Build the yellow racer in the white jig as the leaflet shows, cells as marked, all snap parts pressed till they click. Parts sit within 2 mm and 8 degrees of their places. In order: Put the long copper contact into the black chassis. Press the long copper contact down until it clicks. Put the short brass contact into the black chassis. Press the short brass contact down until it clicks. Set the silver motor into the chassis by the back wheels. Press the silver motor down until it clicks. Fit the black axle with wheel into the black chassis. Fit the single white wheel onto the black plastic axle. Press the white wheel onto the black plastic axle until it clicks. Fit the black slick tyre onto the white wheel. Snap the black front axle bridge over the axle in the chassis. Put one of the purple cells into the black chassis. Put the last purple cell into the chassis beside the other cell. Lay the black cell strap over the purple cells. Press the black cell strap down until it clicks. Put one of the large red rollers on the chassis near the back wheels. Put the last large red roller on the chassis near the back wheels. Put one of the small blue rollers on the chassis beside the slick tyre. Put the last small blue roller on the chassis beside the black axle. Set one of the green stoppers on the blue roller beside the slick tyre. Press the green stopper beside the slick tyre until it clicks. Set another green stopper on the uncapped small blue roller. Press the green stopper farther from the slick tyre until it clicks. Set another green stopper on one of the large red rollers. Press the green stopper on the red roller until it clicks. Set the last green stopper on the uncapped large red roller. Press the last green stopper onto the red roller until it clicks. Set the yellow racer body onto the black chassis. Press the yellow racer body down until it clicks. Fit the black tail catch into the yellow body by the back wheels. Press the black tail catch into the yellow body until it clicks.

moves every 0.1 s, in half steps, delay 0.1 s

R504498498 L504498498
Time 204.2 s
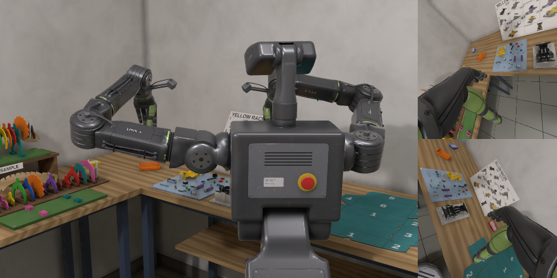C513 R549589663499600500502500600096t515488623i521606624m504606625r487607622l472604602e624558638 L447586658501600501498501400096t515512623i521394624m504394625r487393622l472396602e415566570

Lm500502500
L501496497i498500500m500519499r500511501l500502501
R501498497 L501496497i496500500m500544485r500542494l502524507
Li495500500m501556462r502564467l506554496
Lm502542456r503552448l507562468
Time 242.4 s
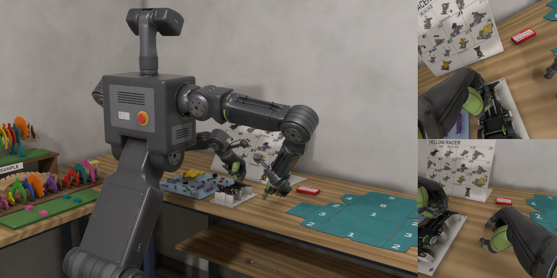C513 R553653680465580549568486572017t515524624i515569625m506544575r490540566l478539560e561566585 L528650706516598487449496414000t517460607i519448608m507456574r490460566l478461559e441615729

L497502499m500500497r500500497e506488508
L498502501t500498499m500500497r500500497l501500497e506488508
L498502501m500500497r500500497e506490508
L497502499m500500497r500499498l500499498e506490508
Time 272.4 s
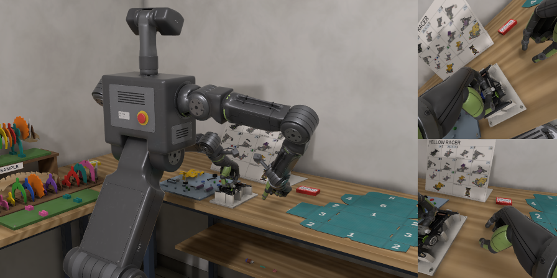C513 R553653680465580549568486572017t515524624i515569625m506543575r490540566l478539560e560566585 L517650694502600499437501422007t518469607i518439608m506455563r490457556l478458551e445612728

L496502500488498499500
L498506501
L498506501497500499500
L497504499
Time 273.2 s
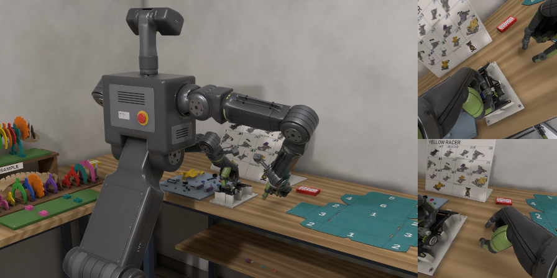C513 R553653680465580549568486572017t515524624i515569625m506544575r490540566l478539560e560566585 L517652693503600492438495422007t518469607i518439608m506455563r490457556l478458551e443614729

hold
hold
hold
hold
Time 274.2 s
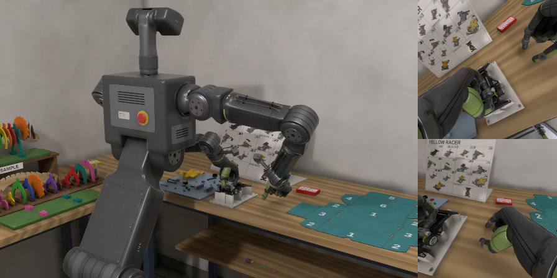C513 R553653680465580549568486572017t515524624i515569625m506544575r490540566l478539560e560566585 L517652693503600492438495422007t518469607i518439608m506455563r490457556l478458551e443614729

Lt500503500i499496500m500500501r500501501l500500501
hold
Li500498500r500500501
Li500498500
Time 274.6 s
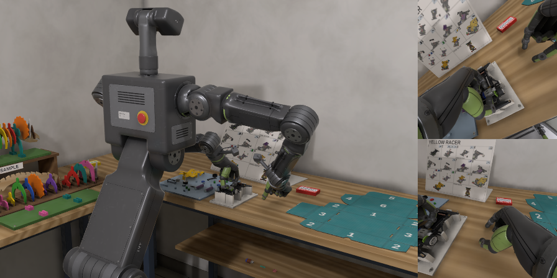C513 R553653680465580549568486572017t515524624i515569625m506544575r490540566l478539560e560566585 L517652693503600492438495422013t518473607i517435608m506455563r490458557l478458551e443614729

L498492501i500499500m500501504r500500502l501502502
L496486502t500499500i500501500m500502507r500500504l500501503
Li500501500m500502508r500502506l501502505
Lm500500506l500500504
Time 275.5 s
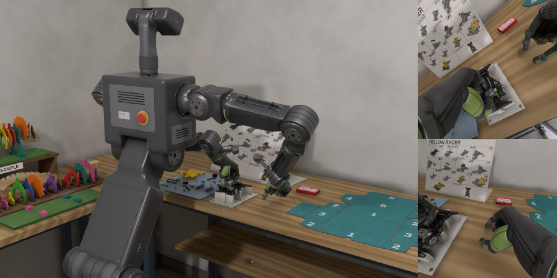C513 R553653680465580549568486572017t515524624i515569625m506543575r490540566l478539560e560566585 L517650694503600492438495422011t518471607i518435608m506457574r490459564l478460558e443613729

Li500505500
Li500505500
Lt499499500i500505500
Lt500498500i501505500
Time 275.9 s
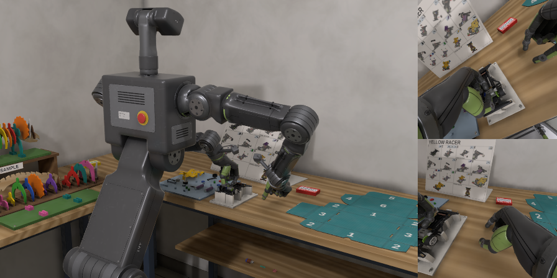C513 R553653680465580549568486572017t515524624i515569625m506544575r490540566l478539560e560566585 L517650694503600492438495422003t518467607i518441608m506457574r490460566l479461560e443613729

Lt500497499i501505499
Lt500496499i501505499
hold
Lt500497500i500502500
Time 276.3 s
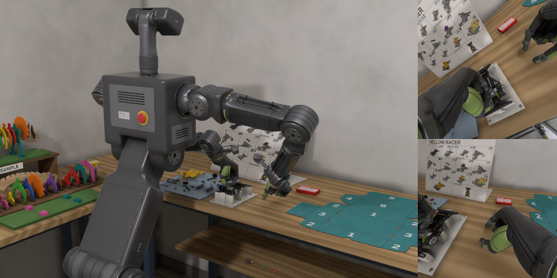C513 R553653680465580549568486572017t515524624i515569625m506543575r490540566l478539560e560566585 L517650694503600492438495422000t518464606i519447608m506457574r490460566l479461560e443613729

Lt500497500
Lt500496500
Lt500496500
L497498499t500499499i500502499
L497502499t500498498i500503498m500500498r500499498l500500498
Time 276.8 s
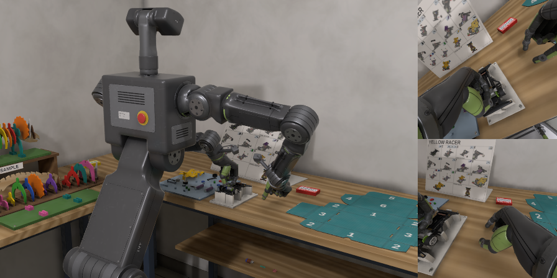C513 R553653680465580549568486572017t515524624i515569625m506543575r490540566l478539560e560566585 L517650694503600492438495422000t517460607i519448608m506457574r490460566l479461560e443613729

L497506499m500500497r500500497l500500497
L497508499m500500497r500500497
L497510499m500500497r500500497l500500498
L496512500t501497499i501504499l500499498
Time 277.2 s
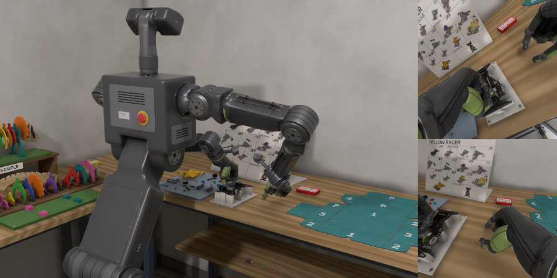C513 R553653680465580549568486572017t515524624i515569625m506544575r490540566l478539560e560566585 L517651694503600492438495422000t517460606i519449607m506457571r490460563l479461557e443614729

L496516500t502489495i502510495m500499498r500499498
L496520497501500502500t503483490i503515490m500500498r500499498l501499498
L496524497t503482489i503516489m500500497r500499497l501499498
L495528498m500500497l501499498
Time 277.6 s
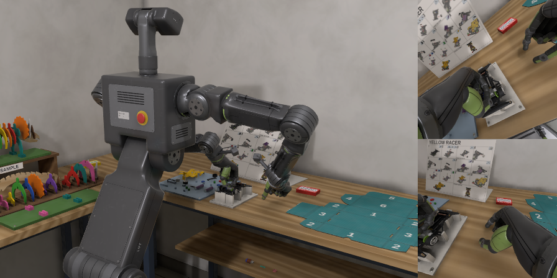C513 R552653680465580549568486572017t515524624i515569625m506544575r490540566l478539560e560566585 L517652694504600492438497422000t517460605i520450606m506456569r490459561l479460555e442614729

L493532499m500500497r500499497l500500498
Li503516490m500500497l500500498
L500498500500500500500m500499498r499499498
Lm500499498l500499499
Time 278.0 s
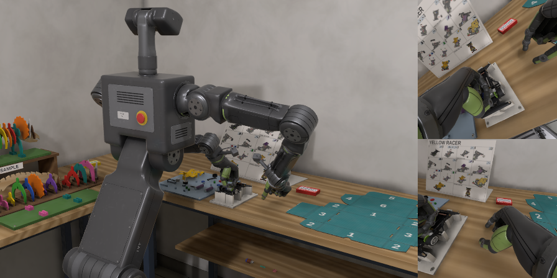C513 R552653680465580549568486572017t515524624i515569625m506544575r490540566l478539560e560566585 L517652694505600492438497422000t518460604i520450605m506456565r490458558l479459553e442614728

L501502502r499499499l500499499
Lt503482488
Lr500499499
hold
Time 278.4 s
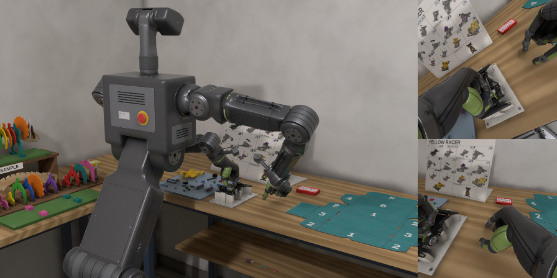C513 R553653680465580549568486572017t515524624i515569625m506544575r490540566l478539560e561566585 L518652694505600492438497422000t517460606i520450607m506455563r490457556l478458551e442614728

L496498500t503483489i503515489
L496488500t502489493i502508494m500500503r500501502l500501501
L498476501t501500499i500496499m500502507r500503505l501502505
L498468501500500500500t500507501i498490501m500501507r500501506
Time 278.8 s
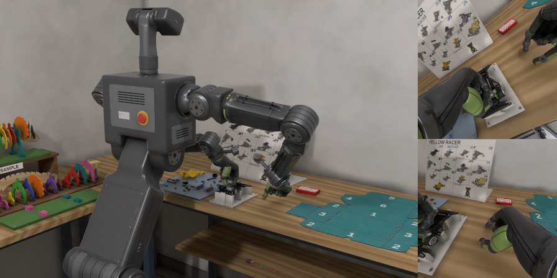C513 R553653680465580549568486572017t515524624i515569625m506543575r490540566l478539560e561566585 L518650694505600492438497422000t517460606i519450607m506456564r490458557l478459552e442614728

L497472499r500501505l501502507
L497484499i499493501m500500502
Lm500500502r500500502
Li500499500m500500502r500500502
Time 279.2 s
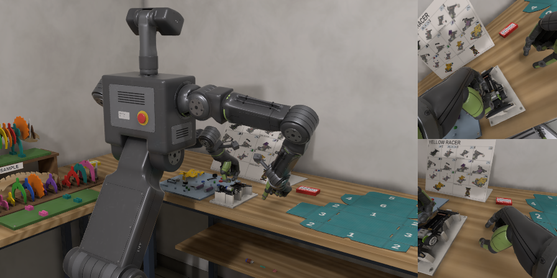C513 R553653680465580549568486572017t515524624i515569625m506543575r490540566l478539560e560566585 L518646694505600492438497422003t517466607i518440608m506457570r490459563l479461559e444613729

Lm500500502r500500502
Li499499501m500500502
Lt500505506i498494508
Lt500519516i497479517
L497498499t501534517i496464515r500500501
Lt500538510i499467508m500500501
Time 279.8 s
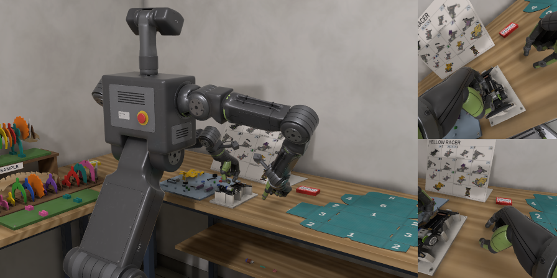C513 R553653680465580549568486572017t515524624i515569625m506544575r490540566l478539560e560566585 L518646694505600492438497422013t517472614i516431617m507457573r490459565l479461560e444613729

Lt499528501i501476499
Lt497514498
hold
Li500498499
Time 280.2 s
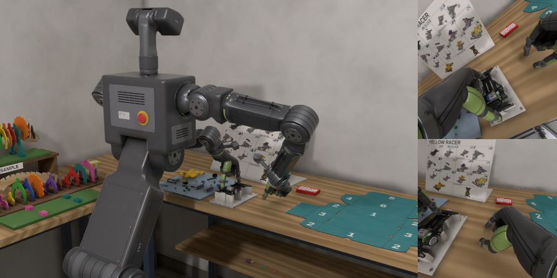C513 R553653680465580549568486572017t515524624i515569625m506544575r490540566l478539560e560566585 L518646694505600493438497421069t516510623i515397624m506457574r490459566l479461560e444613729

Lt500501500
hold
hold
hold
R483484511i500501500 L485484515495502494500t500483501i500511500
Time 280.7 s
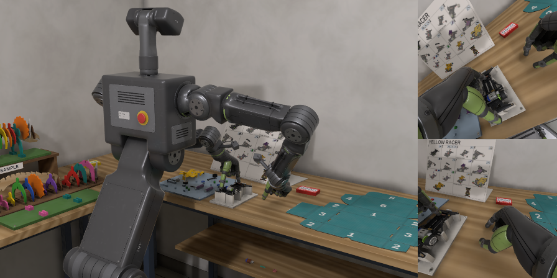C513 R553653680465580549568486572017t515524624i515569625m506544575r490540566l478539560e560566585 L518646694505600492438497422070t515512623i515399625m506457574r490459566l479461560e444613729

R466470525497500499500 L470472534488502486500e452498546
R447470541495502498500 L454470554482502478500t500485501e415500563
R432478551495502498500 L442476566477504474500t500488500i500510499e382500564
R425482555495500498500 L434478573475504470500t500486500i500512500e355494560
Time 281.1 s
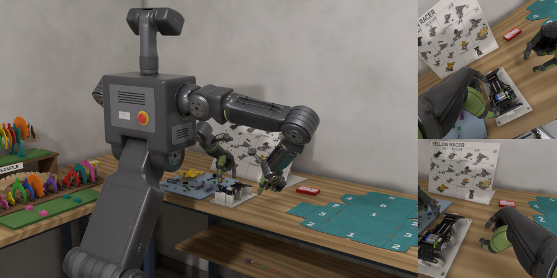C513 R546649685466581548568487572017t515524624i515570625m506544575r490540566l478539560e561568586 L513641700514598484437496423048t515496624i515410625m506457574r490459566l479461560e433613738

R415484563493500499500 L428476583471504466500t500487500i500513500e325478554
R405488568492500497500 L423474590467506463500t500489500i500512500e305458542
R401494570492500497500 L418474593466506461500t500497500i500505500e305434524
R405500568492500497500 L420474592468506460500t500502500e326416508
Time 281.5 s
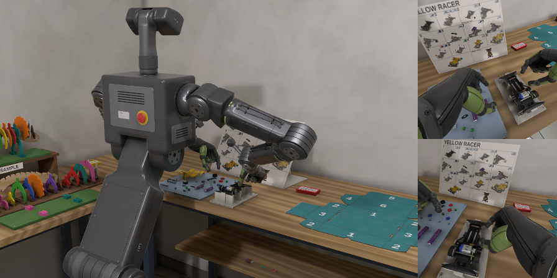C513 R528646699467584544569490572017t515524624i515570625m506544575r490540566l478539560e562584596 L498636717535586462433495426027t515482624i515424625m506457574r490459566l479461560e395608750

R415506563492502497500 L428476583470506464500t500498500i500502500e365410501
R424510558493502499500 L435478575472504467500t500493499i500507499m500500499e404406503
R443508541 L453482556480502474500t501479495i502520495m500500497r500500498l500499498
R467502524499500498500 L475486534490500485500t500497500i500503500m500499500r500501500l500499500
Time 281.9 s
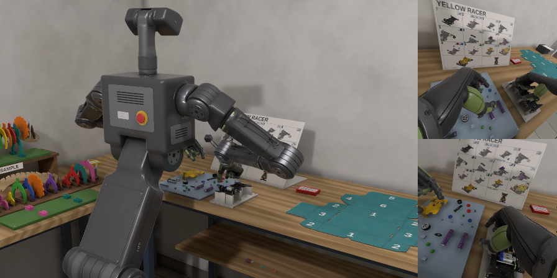C513 R509647713468586539569494572017t515524624i515570625m506544575r490540566l478539560e556605617 L483630735553563443428496430022t515479624i515428625m507457574r490459566l479461560e365589751

R481502512 L486492512491504491500t499504501i499495501
R483502511498500501500e491512525 L488494511494502492500l500500501e506442524
R481502512e492510527 L491494525495496491500t500505501r500500501e515436528
R480500513499500498500e489512526 L487494523494498492500e519434528
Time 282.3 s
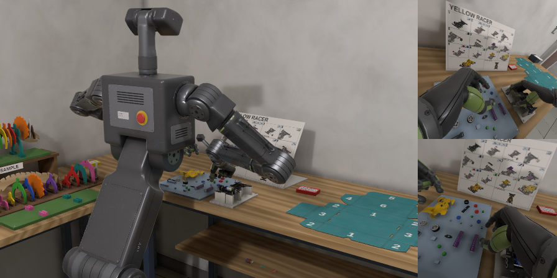C513 R503648718468587537569494572017t515524624i515570625m506544575r490540566l478539560e553610624 L479628741558553438428498431018t515476624i515431625m507456574r490460566l479461559e362577755

R481502512499502498500 L483494516494502492500e515446519
R481502512 L481494510493504495500e510464511
R481502512498500501500 L482494514493502495500
R478500514 L483494516494502492500
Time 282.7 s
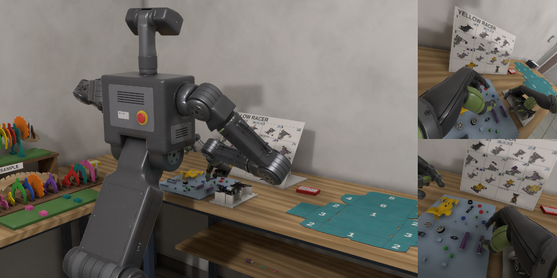C513 R499649721469588537570495571017t515524624i515570625m506544575r490540566l478539560e550613630 L475627746561546436428499431021t515478625i515429625m507456574r490460566l478461560e365565759

R456506532497500499500 L477492526491502487500e500492500
R424514558495502498500 L468490537486502482500e490502494
R408514571492502497500 L473494530489502488500
R406514570492502497500e416524598 L488496511
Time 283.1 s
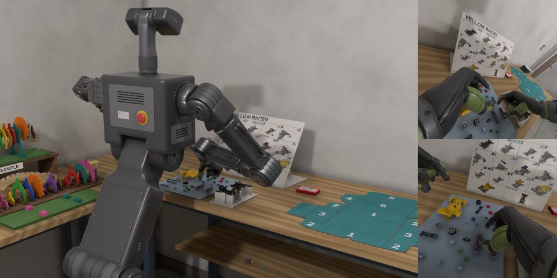C513 R489651729469589534570497571017t515524624i515570625m506544575r490540566l478539560e541619642 L470625752564535431427500432021t515478625i515429625m507456574r490460566l478461560e364563758

R427514554495502498500
R451518535497500499500
R474514516
R492504502500500500500
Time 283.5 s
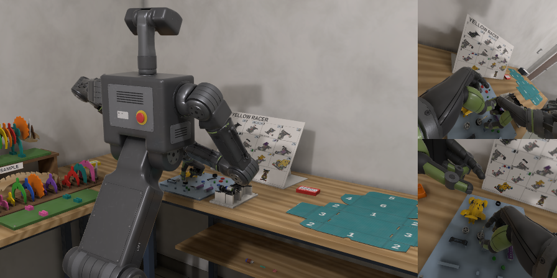C513 R472655742470591530571500571017t515524624i515570625m506544575r490540566l478539560e526623658 L468625754564533430426500432021t515478625i515429625m507456574r490460566l478461560e364563758

hold
hold
hold
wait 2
R504498498 L502498495
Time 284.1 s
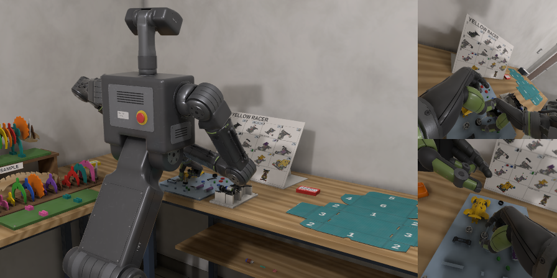C513 R471656743470591530571500571017t515524624i515570625m506544575r490540566l478539560e525623659 L469624754564533430426500432021t515478625i515429625m507456574r490460566l478461560e364563758

L503498494
hold
L501496497
R501498497
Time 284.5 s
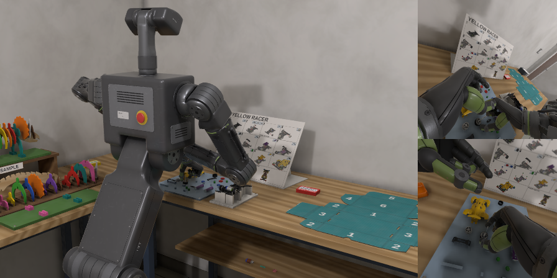C513 R471656743470591530571500571017t515524624i515570625m506544575r490540566l478539560e525623658 L469625753564533430426500432021t515478625i515429625m507456574r490460566l478461560e364563758

hold
hold
R500500496501500502500
R500504496
R500506496
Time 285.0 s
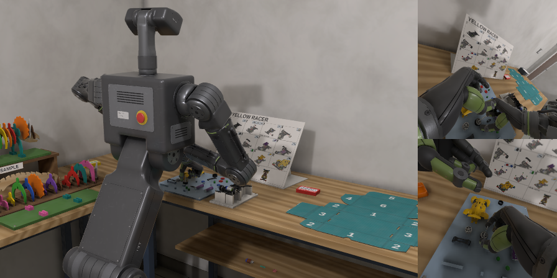C513 R471657742470590530571500571017t515524624i515570625m506544575r490540566l478539560e525623658 L469624753564533430426500432021t515478625i515429625m507456574r490460566l478461560e364563758

R501508497
R501510497
R501508497
hold
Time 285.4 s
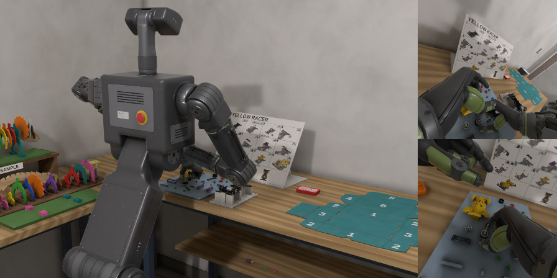C513 R471659742470590530571500571017t515524624i515570625m506544575r490540566l478539560e525624657 L469624753564533430426500432021t515478625i515429625m507456574r490460566l478461560e364563758

R501502497
R501502497
R501502497
R499502498
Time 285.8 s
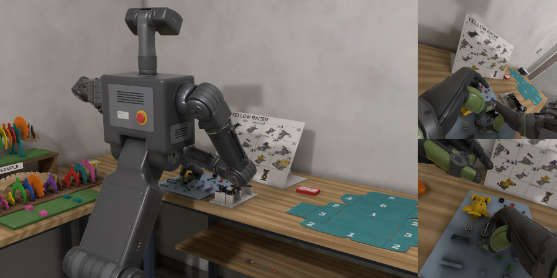C513 R471660742470590530571500571017t515524624i515570625m506544575r490540566l478539560e525624657 L469624753564533430426500432021t515478625i515429625m507456574r490460566l478461560e364563758

R501498497
hold
R500498500t500499500
hold
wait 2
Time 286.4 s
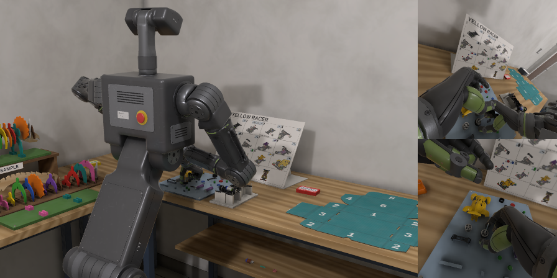C513 R471660742470590530571500571018t515524624i515570625m506544575r490540566l478539560e524624657 L469624753564533430426500432021t515478625i515429625m507456574r490460566l478461560e364563758

Rt500501500
Rt500505500i500496500
hold
Ri500496500
Rt500504500i500496500
Rt500504500i500496500
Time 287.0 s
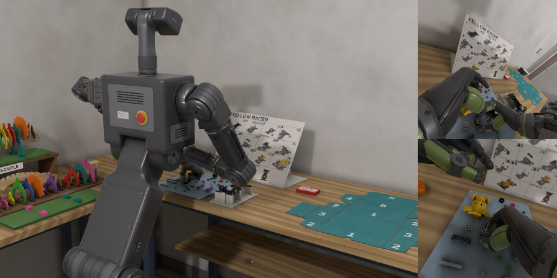C513 R471660742470590530571500571011t515528624i515566625m506543574r490540566l478539560e524624657 L469624753564533430426500432021t515478625i515429625m507456574r490460566l478461560e364563758

Ri500496500
Rt500501499i500498499
Rt500505498i500494498m500500498r500500498l501500498
Rt500510497i501490497m500500497r500500497
Ri501492498m500500497l501500497
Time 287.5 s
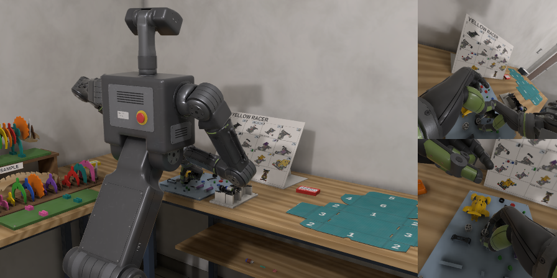C513 R471660742470590530571500571008t515530624i515563625m506544574r490540565l479539559e524624657 L469624753564533430426500432021t515478625i515429625m507456574r490460566l478461560e364563758

R501496497t501505499i501496499m500500497r500500497l501500497
Rt501504499i501497499m500500497r500500497
Rm500500497r500500497l500500498
Ri500496499m500500497r500501498l500501498
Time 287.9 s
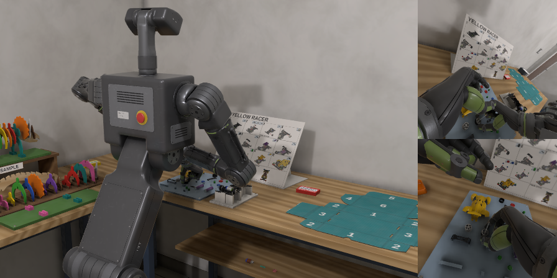C513 R471660742470590530571500571008t515530624i516564625m506544570r490540562l479539556e524624657 L469624753564533430426500432021t515478625i515429625m507456574r490460566l478461560e364563758

hold
hold
R501488497
R503476496502498499500
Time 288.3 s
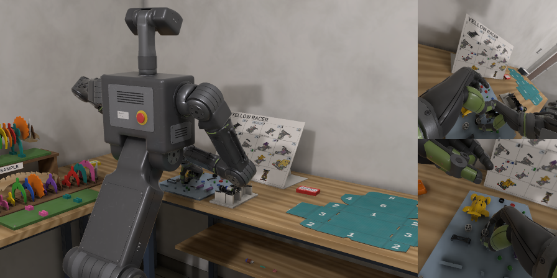C513 R471659742470590530571500571008t515531624i515564625m506544567r490541560l479540554e524624657 L469624753564533430426500432021t515478625i515429625m507456574r490460566l478461560e364563758

R511464492509484495500
R524458485518468491500
R531460481522458491500
R535464481524454490500i501495499r500501499e587456463
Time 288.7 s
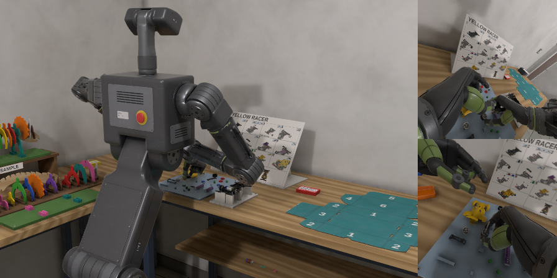C513 R475652741469589533558490581008t515531624i515564625m506544567r490541560l479540554e531621655 L469624753564533430426500432021t515478625i515429625m507456574r490460566l478461560e364563758

R534466480526454489500t500503499i501496499m500500499e582448462
R534466480526454489500t500504499
R533466481527454491500t500505499i500494499r500501499l500500499
R535468481526452493500i500496499
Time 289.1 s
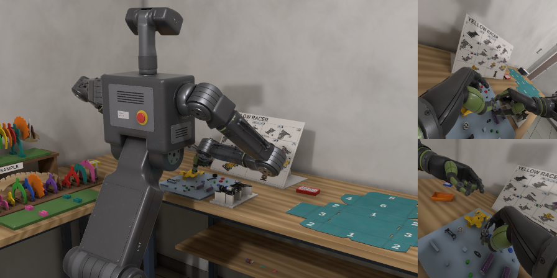C513 R482644737465585538525469592009t515530624i516564625m507544567r490541560l479540554e549611645 L469624753564533430426500432021t515478625i515429625m507456574r490460566l478461560e364563758

R535466481526452498500i501495499m500500499
R537466480528454501500t501507498i501493498m500501498r499500499l500501499 L504498495
R537468480528454506500t501508498i501492498r499500498 L517496484
R538468482527452508500t501509498i501491498m500501498r500501498l500501498 L535494468e511522503
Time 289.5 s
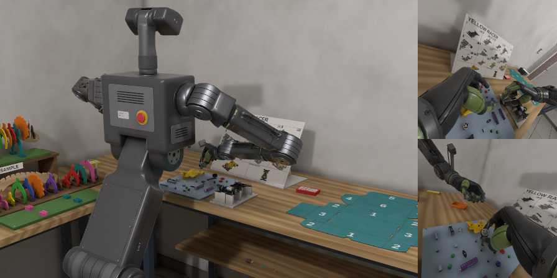C513 R490637733453578540492450586008t515531624i516563625m507544565r490542558l478541553e561598636 L470624753564533430426500432021t515478625i515429625m507456574r490460566l478461560e364563758

R536466483528452510500t501510498i501490497r500501498 L556494452e519534506
R536466483526452511500m500500498 L571494442e526548507
R536468483526452511500t501511497i502489497e503492510 L579492436
R534470482524454512500e498502522 L576492438
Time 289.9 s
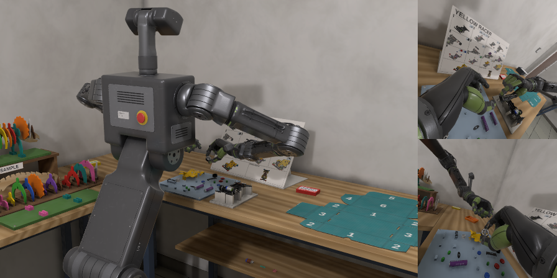C513 R498630730435567535467433567008t515531624i515563625m507545563r490543556l478541551e565590633 L483623742564533430426500433021t515478625i515429625m507456574r490460566l478461560e368570760

R526474484519462510500 L561494448
R517478489515472508500 L541494462
R505488493509484504500t501509497i501491497 L519494481
Rt501505499i500494499 L504496495
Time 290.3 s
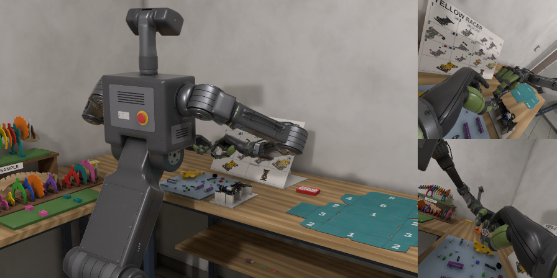C513 R503625727423558525457423547008t515531624i516563625m507545563r490543556l478541551e565590637 L495622732564533430426500433021t515478625i515429625m507456574r490460566l478461560e373588756

Rt501504499i500495499m500500502r500500501l501500501
Rm500500503r500499502l501499502 L500498500500500500500
R500498500
Rm500500502r500499502
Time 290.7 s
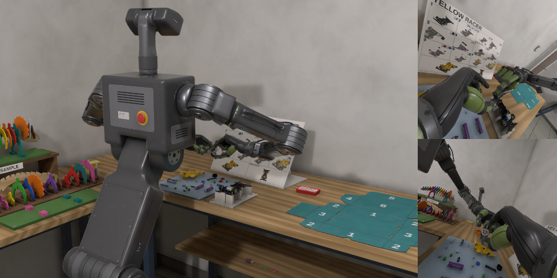C513 R503625727422558525457423547009t515530624i515564626m507545565r490542558l479541552e565590638 L495622732564533430426501433021t515478625i515429625m507456574r490460566l478461560e373590755

hold
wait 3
R496498497
hold
R497498499
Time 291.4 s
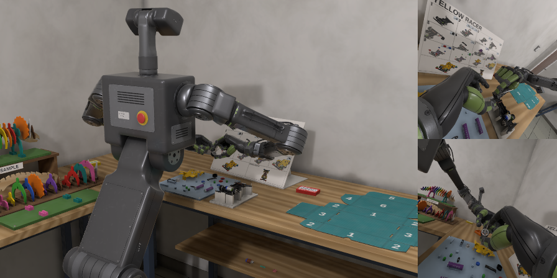C513 R502625727422558525457423547009t515530624i515564626m507545566r490542559l479540553e565590638 L495622732564533430426500433021t515478625i515429625m507456574r490460566l478461560e373590755

hold
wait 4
L503502492
L509504486499502498500
L513508482498502496500
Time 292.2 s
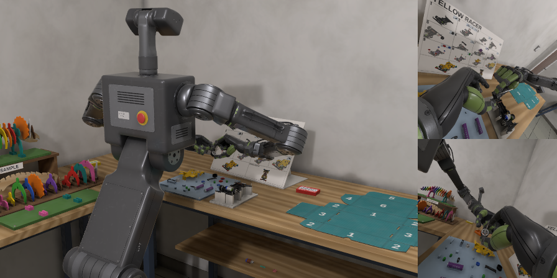C513 R502625727422558525457423547009t515530624i515564626m507545566r490542559l479540553e565590638 L496623731564533430426501433021t515478625i515429625m507456574r490460566l478461560e373591755

L517508480500502496500
Rt499504499m500500501l500500501 L514508484
L510504488501502497500
L504502491
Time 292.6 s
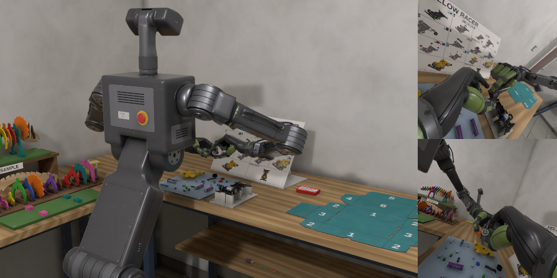C513 R502625727422558525457423547009t515530624i515564626m507544566r490542559l479540554e565590638 L499625728563531429425502434021t515478625i515429625m507456574r490460566l478461560e376595754

L500500496500500500500
L499498498
hold
Lt500494500i500504501
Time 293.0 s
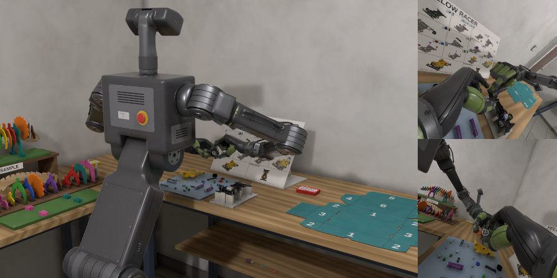C513 R502625727422558525457423547009t514530624i515563626m507544566r490542559l478540554e565590638 L499625728563531429425502434021t515478625i515429625m507456574r490460566l478461560e377596754

hold
Lt500494500i500505500
Lt500495500i500507500
Lt500495500i501507500
